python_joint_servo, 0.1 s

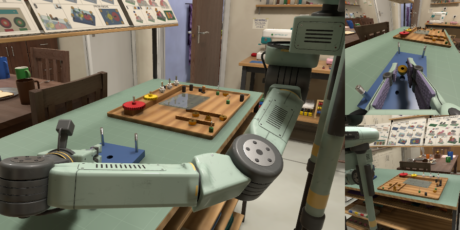R joints -93 75 68 57 43 108 87, 588 402 75, 40 -85 -34, -91 -42 -1, 22. Torso joints 600. Base. Camera 166 795 384, 43 -83 -36, -88 -47 0
arm.servo_j([-1.620, 1.309, 1.192, 0.988, 0.748, 1.887, 1.521])
arm.gripper.move(0.022)
torso.move(0.600)
base.move(0.000, 0.000, 0.000)

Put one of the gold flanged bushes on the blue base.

arm.servo_j([-1.613, 1.303, 1.196, 0.972, 0.756, 1.887, 1.533])
arm.gripper.move(0.014)
